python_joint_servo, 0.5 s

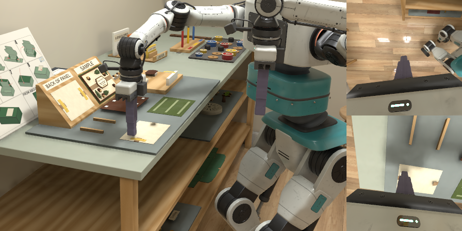R joints 97 0 -112 45 -69 80 86, 589 -35 33, 0 0 -100, -69 -72 1, 0. L joints 139 64 -122 106 -67 98 3, 400 345 205, -1 0 -100, -57 -82 1, 0. Torso joints 286. Base. Camera 1100 1279 626, -41 -84 -36, -90 44 2
right.servo_j([1.691, -0.005, -1.958, 0.792, -1.207, 1.391, 1.502])
right.gripper.move(0.000)
left.servo_j([2.427, 1.119, -2.124, 1.857, -1.170, 1.707, 0.055])
left.gripper.move(0.000)
torso.move(0.286)
base.move(0.000, 0.000, 0.000)

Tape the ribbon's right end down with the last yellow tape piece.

right.servo_j([1.903, 0.502, -2.016, 1.483, -1.250, 1.333, 1.534])
right.gripper.move(0.029)
